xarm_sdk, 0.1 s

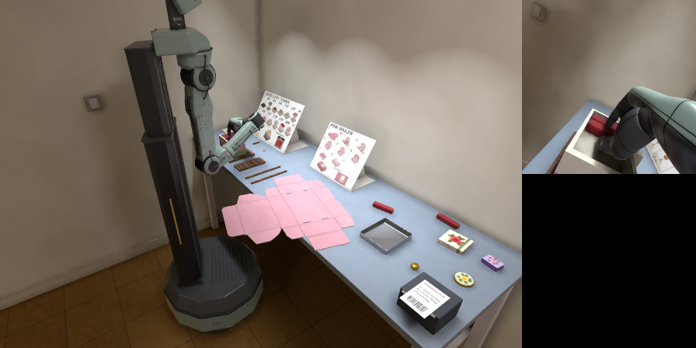R 201 337 116, -34 34 -88, -31 84 44, 12, tips 21 36 149, 20 80 150, 8 53 78, -14 51 69. Base. Camera 149 -1343 824, 11 86 -50, 99 -15 -5
arm.set_servo_cartesian([200.9, 336.8, 116.1, 153.2, -10.4, -154.8])
arm.set_gripper_position(86)
arm.move_thumb(21.1, 35.8, 148.7)
arm.move_index(20.4, 79.6, 150.2)
arm.move_middle(8.4, 53.5, 77.9)
arm.move_ring(-13.6, 50.6, 69.1)
base.move(0.0, 0.0, 0.0)

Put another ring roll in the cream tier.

arm.set_servo_cartesian([201.1, 337.0, 115.8, 153.2, -10.5, -154.9])
arm.set_gripper_position(131)
arm.move_thumb(21.6, 30.7, 148.1)
arm.move_index(19.8, 81.7, 149.8)
arm.move_middle(8.4, 53.6, 77.9)
arm.move_ring(-13.6, 50.7, 69.1)
